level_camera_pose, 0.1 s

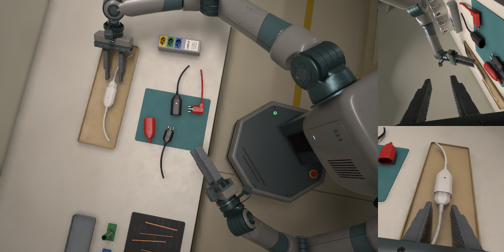R -291 1052 344, -15 69 -71, -98 0 21, 40. L 23 903 50, -53 -4 85, -26 96 -12, 40. Camera 1074, 0 99 14, 100 0 0
R427763336485569429402500521040 L506726263447496585474596488040

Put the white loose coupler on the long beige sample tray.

R428759339485569429402500520040
